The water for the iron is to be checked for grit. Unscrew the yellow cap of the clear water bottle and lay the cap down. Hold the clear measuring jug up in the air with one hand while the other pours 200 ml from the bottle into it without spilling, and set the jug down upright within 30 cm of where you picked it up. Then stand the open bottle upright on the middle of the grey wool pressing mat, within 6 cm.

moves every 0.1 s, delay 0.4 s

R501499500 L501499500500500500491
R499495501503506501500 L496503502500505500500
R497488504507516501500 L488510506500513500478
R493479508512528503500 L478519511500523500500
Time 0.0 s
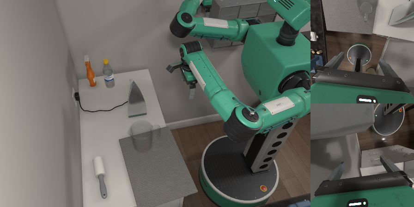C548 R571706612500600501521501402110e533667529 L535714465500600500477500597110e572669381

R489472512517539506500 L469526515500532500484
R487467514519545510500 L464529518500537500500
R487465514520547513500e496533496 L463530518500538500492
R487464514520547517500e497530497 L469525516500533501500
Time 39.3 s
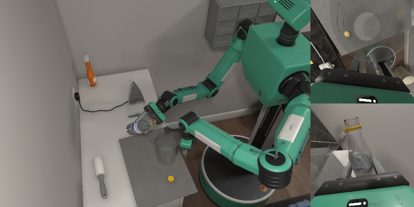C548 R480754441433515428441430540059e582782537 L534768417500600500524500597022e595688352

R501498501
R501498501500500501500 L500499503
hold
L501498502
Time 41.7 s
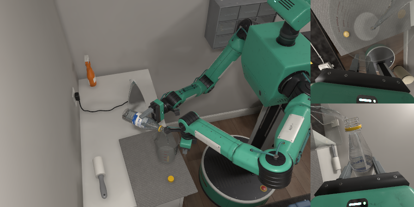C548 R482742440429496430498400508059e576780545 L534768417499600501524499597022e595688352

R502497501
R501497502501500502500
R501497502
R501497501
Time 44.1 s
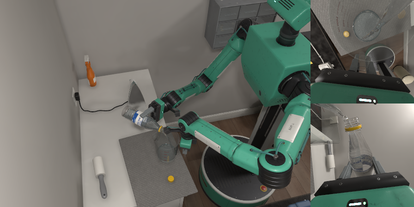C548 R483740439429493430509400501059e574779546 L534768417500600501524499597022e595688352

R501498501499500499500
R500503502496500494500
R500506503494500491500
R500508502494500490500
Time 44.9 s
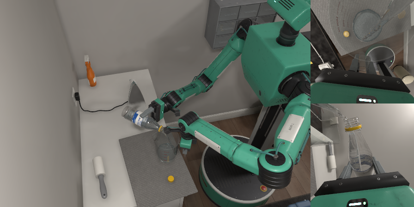C548 R482742440429496430500400506059e575780546 L534768417500600501524499597022e595689352

hold
hold
hold
hold
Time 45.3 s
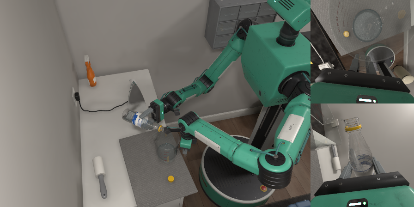C548 R482743440428497430497400508059e576780545 L534768417500600501524499597022e595689352

hold
hold
hold
hold
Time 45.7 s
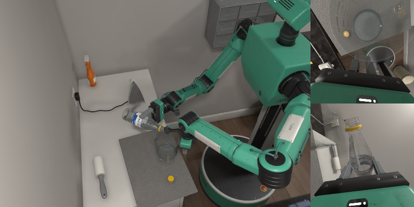C548 R482743440428497430497400508059e576780545 L534768417500600501524499597022e595689352

hold
hold
hold
hold
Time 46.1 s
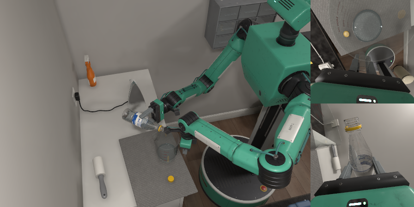C548 R482743440428497430497400508059e576780545 L534769417500600501524499597022e595689352

hold
hold
hold
hold
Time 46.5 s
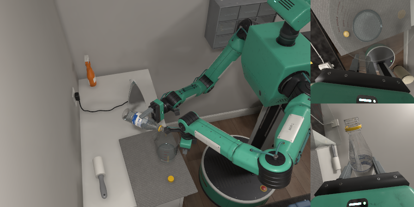C548 R482743440428497430497400508059e576780545 L534768417500600501524499597022e595689352

hold
hold
hold
hold
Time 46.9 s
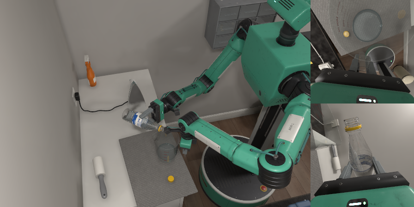C548 R482743440428497430497400508059e576780545 L534768417500600501524499597022e595689352

hold
hold
hold
hold
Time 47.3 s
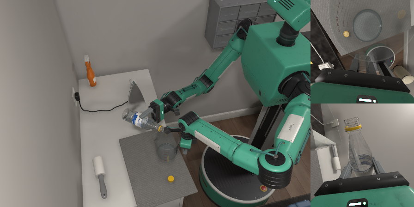C548 R482743440428497430497400508059e576780545 L534768417500600501524499597022e595689352

hold
hold
hold
hold
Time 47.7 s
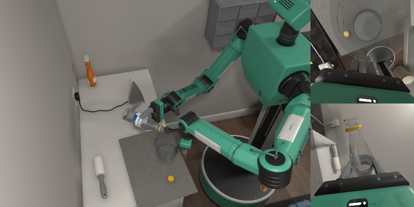C548 R482743440428497430497400508059e576780545 L534769417500600501524499597022e595689352

hold
hold
R501501501498500497500
R501504501496500493500
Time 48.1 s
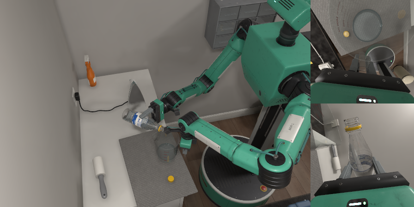C548 R482743440428497430497400508059e576780545 L534768417500600501524499597022e595689352

R500507502493500489500
R500508502491500486500
R499509503491500485500
R498508504491500485500e500499498
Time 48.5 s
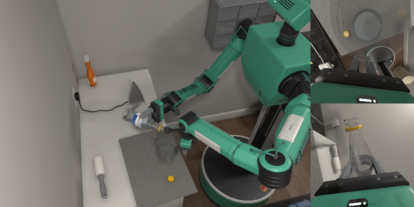C548 R482743440428498430493401510059e577780544 L534768417500600501524499597022e595689352

R497507504490500485500e498499498
R497506504490500485500e499499495
R499506503490499484500
R500505502490499484500 L500497500
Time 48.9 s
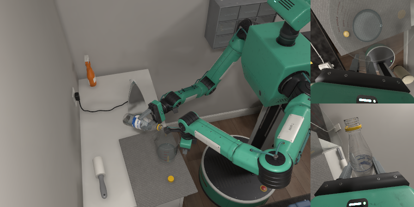C548 R481748440429505430473406522059e579781542 L534768417500600501524499597022e595688352

R502507499491499484500 L497499496500499502500
R504509496491499485500 L492501489500498502500
R507512491491497485500 L486504480500496501500
R510514487492496485500 L480506473500494501500
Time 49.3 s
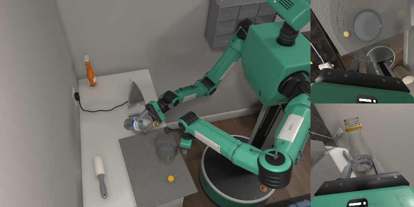C548 R480751441431511428451420534059e579781540 L534768417500600501524499597022e595689352

R511515486492495485500 L476508469500493501500
R512516486492495484500 L475509468500493501500e497504502
R512516486492495484500 L476510468500493502500
R512515485492495484500 L477511470499493502500
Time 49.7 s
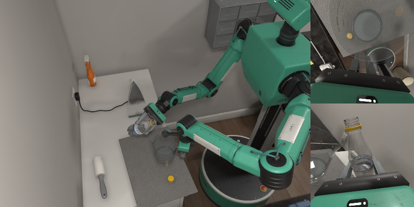C548 R482756438437518424433439541059e581781537 L529770411499600501520500598022e596690351

R512515485493495484500e496498496 L483515477499495502500
R512515485493494484500 L488518485500496501500
R512516486493495484500 L494517492
R512513487494495485500 L498514499
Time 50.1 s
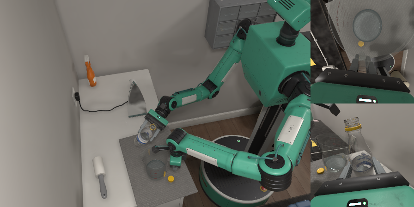C548 R486764431448523418417462542059e582781534 L519776396499600501509499600022e595693351

R511510490495496488500 L500509501
R508507493497497491500 L501504502499500501534
R504504497498499495500 L501500502
hold
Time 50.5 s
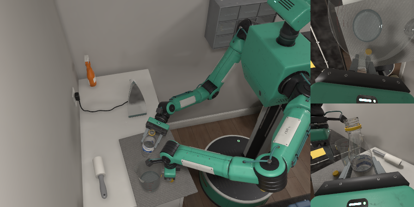C548 R491771424460526412408488538059e582780531 L514784390500600501504499600022e594697353

R501499501500500500500
hold
hold
hold
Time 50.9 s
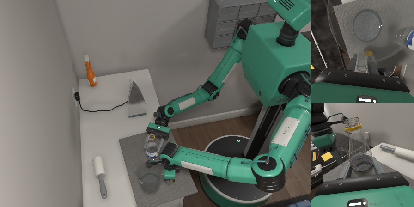C548 R494774421466526410406500535059e582780530 L514786390499600500504500600054e593698353

hold
hold
R503500499 L501488501
R505502497 L501475501
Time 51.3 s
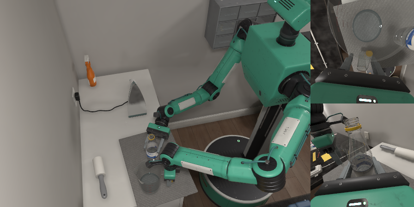C548 R493774421467527410406500535059e582780530 L514786390499600500504500600056e593698353

R507505494 L501461501
R508507493 L502452501e504480497
R507509495 L502449501e504477498
R504509498 L502453501e503481499
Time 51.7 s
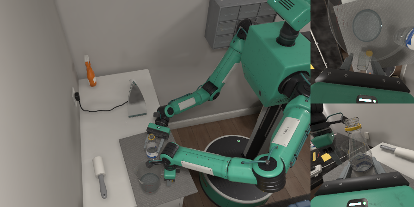C548 R494775420467527410406500535059e583780529 L514781390499600500504500600056e594696352

R502508500 L502463502e502486500
R501504501500500500533 L501474501
R501503502 L501488501
hold
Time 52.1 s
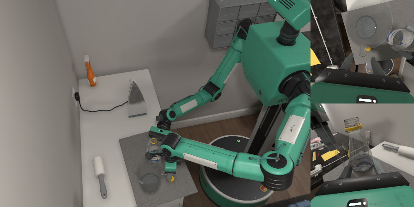C548 R497779418467527410406500535059e584781528 L515762390498600500505500600056e597687350

L501499501
R501499501
hold
hold
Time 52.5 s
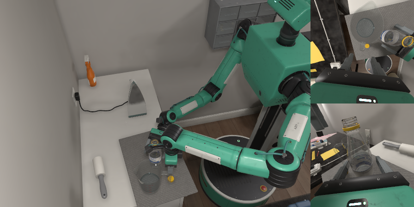C548 R497781418467527410406500535092e585781528 L515755390499600500505500600056e598684350

R505496511
R509492523
R513489536
R517486544e512512533
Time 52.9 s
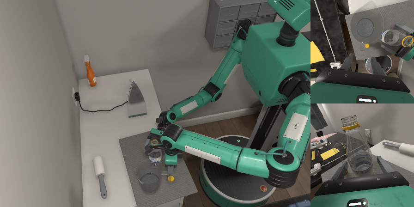C548 R497781418467527410406500535092e585781528 L515755390499600500505500600056e598684350

R518485548
R517485546
R514488537
R511491527
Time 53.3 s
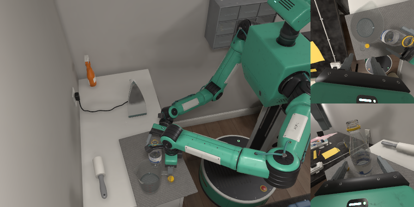C548 R501778429466527410406500535092e590786538 L514755390499600500504500600056e598684350

R507495515
hold
hold
hold
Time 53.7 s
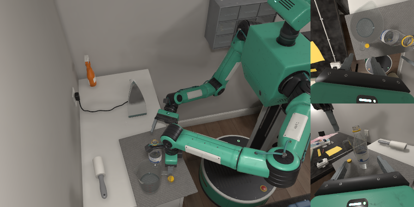C548 R507773446466527410406500535092e596789550 L515755390499600500505500600056e598684350

hold
hold
R500499502
hold
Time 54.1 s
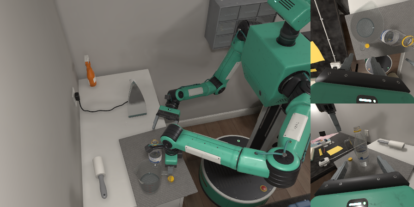C548 R508772448467527410406500535092e596789551 L514755390499600500504500600056e598684350

hold
hold
hold
hold
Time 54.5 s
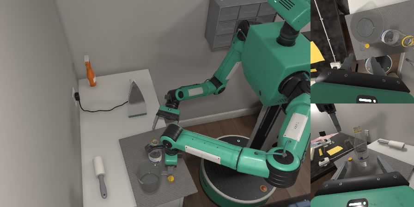C548 R508772448467527410406500535092e596789551 L515755390499600500505500600056e598684350

hold
hold
hold
hold
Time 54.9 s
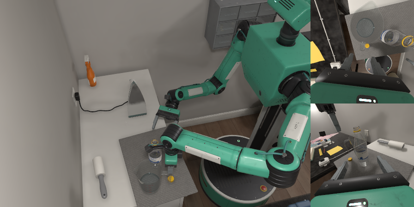C548 R508772448467527410406500535092e596789551 L515755390499600500504500600056e598684350

hold
hold
hold
hold
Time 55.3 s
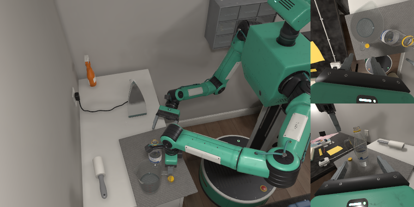C548 R508772448467527410406500535092e596789551 L515755390499600500504500600056e598684350

hold
hold
hold
hold
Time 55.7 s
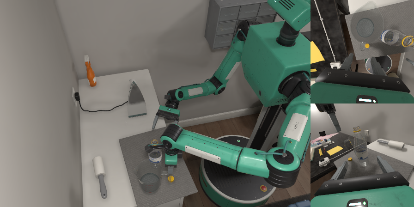C548 R508772448467527410406500535092e596789551 L515755390499600500504500600056e598684350

hold
hold
hold
hold
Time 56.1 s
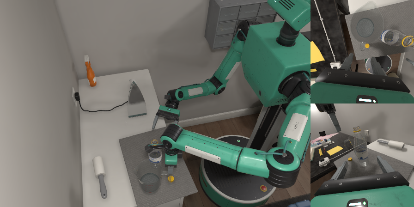C548 R508772448467527410406500535092e596789551 L515755390499600500504500600056e598684350

done
